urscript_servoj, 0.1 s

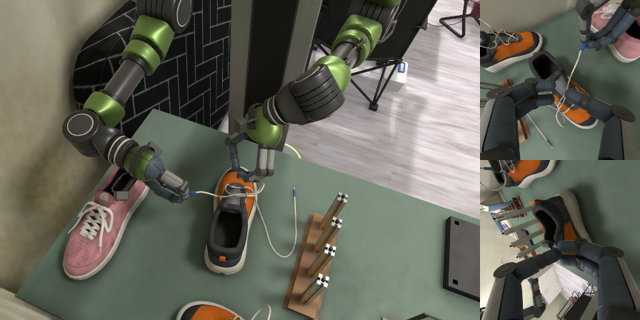R joints 10 3 78 87 -86 88, 507 -84 150, 10 73 -68, -26 -64 -72, 0, tips 0 -7 129, 12 5 129, -12 6 130. L joints -18 -13 115 41 -85 54, 447 14 190, 57 -27 -77, -62 -76 -19, 12, tips 0 15 129, 12 -14 131, -12 -14 131. Torso joints 773. Base. Camera 810 71 790, -55 -8 -83, -22 98 4
servoj([0.1813, 0.0545, 1.3585, 1.5263, -1.4950, 1.5381]) # right
rq_move(255) # right
set_thumb([0.000, -0.007, 0.129]) # right
set_index([0.012, 0.005, 0.129]) # right
set_middle([-0.012, 0.006, 0.130]) # right
servoj([-0.3140, -0.2241, 2.0082, 0.7134, -1.4756, 0.9372]) # left
rq_move(230) # left
set_thumb([0.000, 0.015, 0.129]) # left
set_index([0.012, -0.014, 0.131]) # left
set_middle([-0.012, -0.014, 0.131]) # left
set_torso([0.773])
set_base([0.000, 0.000, 0.0000])

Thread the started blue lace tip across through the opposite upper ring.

servoj([0.2311, 0.0584, 1.2965, 1.6610, -1.6216, 1.2660]) # right
set_thumb([0.000, -0.004, 0.128]) # right
set_middle([-0.012, 0.002, 0.128]) # right
servoj([-0.2961, -0.1546, 1.9604, 0.8862, -1.4784, 1.0376]) # left
set_base([0.000, 0.000, 0.0003])
